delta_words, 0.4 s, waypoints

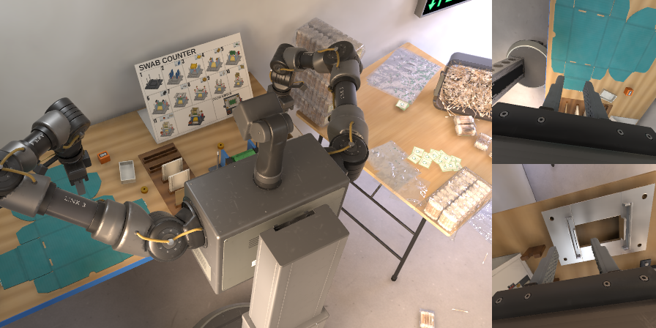R 200 1487 1476, 0 100 0, 50 0 -87, 54. L -394 1245 940, 0 100 0, -46 0 89, 32. Base. Camera 1557, 4 77 64, 100 -5 0

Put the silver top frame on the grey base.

R down 19 close 20 L right 0 B500500500
